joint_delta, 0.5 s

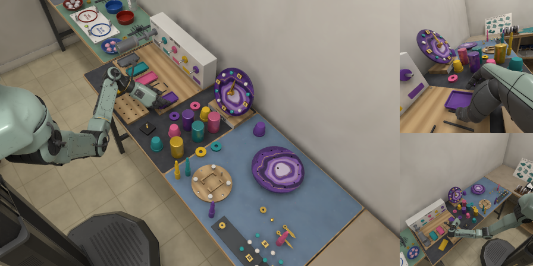R joints -47 26 73 -57 -100 144, 636 279 45, 71 -2 -70, -3 -100 0, 36, tips 20 19 148, 20 96 150, 8 52 88, -13 49 78. Torso joints 604. Base. Camera 134 -613 1210, 36 44 -82, 78 -62 1

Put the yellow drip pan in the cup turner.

R476471593514541236508t500494500i500504500m500500502r500500502 B500500500
